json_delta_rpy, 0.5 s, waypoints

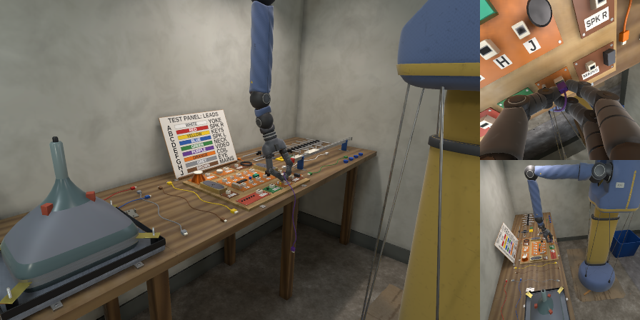R 17 -680 771, -16 33 -93, -91 32 27, 0, tips 0 -10 175, 15 18 179, -15 -1 174. Base. Camera 960 195 1232, -59 -75 -29, -78 62 0

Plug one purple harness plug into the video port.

{"arm": {"position": {"x": 0.3, "y": 0.5, "z": -7.0}, "rotation": {"roll": 0.1, "pitch": -0.2, "yaw": 0.0}, "thumb": {"thumb_x": 0.0, "thumb_y": 23.2, "thumb_z": -12.5}, "index": {"index_x": 0.0, "index_y": -25.6, "index_z": -10.8}, "middle": {"middle_x": 0.0, "middle_y": -10.4, "middle_z": -5.4}}, "base": {"forward": 0.1, "left": -0.2, "turn_left": 0.0}}
